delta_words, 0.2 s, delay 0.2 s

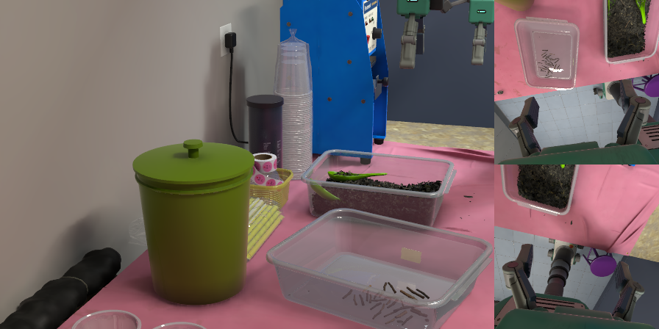R 502 328 1639, 0 100 0, 32 0 95, 116. L 280 259 1287, 0 100 0, 32 0 95, 116. Base. Camera 645, -1 32 95, 100 2 0

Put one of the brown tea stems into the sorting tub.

R right 1 near 1 L right 1 up 1 near 1 B514500500
